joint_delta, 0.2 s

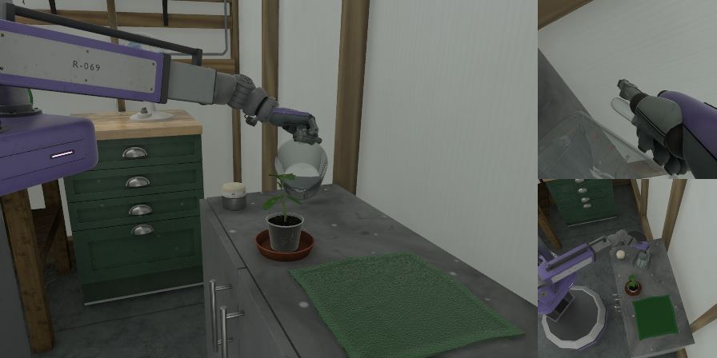R joints -70 80 101 -60 -57 49, 418 573 949, 49 -23 -84, 74 61 27, 0, tips 64 96 80, 22 32 66, 5 29 62, -11 29 64, -26 36 68. Torso joints 698. Camera 738 -324 1183, -41 86 -30, 90 43 0

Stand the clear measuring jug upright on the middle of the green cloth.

R508498495499499517500t499500500i501500497m500501496r500500497l499499498
